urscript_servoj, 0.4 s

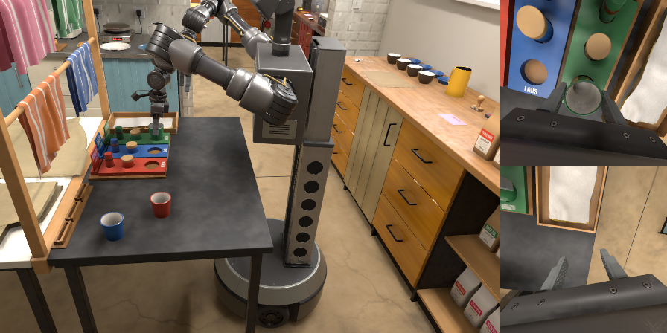R joints 129 40 -114 129 -72 18 -33, 441 -262 167, 10 1 -99, 49 -87 4, 61. L joints 114 -9 -119 89 -61 16 20, 523 -23 70, 14 3 -99, 22 -98 0, 61. Torso joints 625. Base. Camera 171 1295 722, -3 -85 -52, -100 0 5
servoj([2.2493, 0.6963, -1.9925, 2.2472, -1.2593, 0.3177, -0.5738]) # right
rq_move(114) # right
servoj([1.9888, -0.1489, -2.0709, 1.5598, -1.0644, 0.2856, 0.3545]) # left
rq_move(113) # left
set_torso([0.625])
set_base([0.000, 0.000, 0.0000])

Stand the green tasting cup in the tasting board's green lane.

servoj([1.9739, -0.1504, -2.0771, 1.5595, -1.0598, 0.2715, 0.3557]) # left
rq_move(120) # left
set_base([0.000, 0.000, -0.0001])
